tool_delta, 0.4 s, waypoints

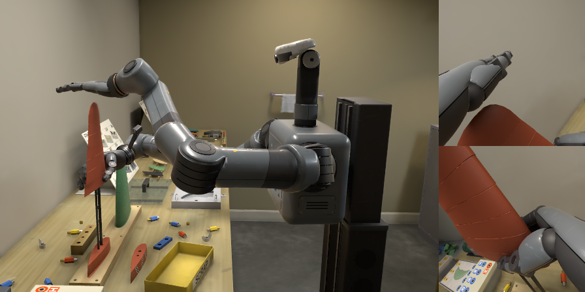R -336 347 1136, 9 39 -92, -99 -5 -12, 25, tips 21 28 125, 26 69 124, 6 69 123, -17 94 121. L -363 172 1178, -45 87 22, 77 50 -39, 28, tips 58 -103 74, 33 -143 97, 6 -153 101, -22 -144 97. Base. Camera 610, 0 21 98, 100 -2 0

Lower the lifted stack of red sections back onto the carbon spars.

R501500499500500500485t503523493i499490498m500490497r500500500 L502511520500500500500t500500500i500500500r500500500 B500500500
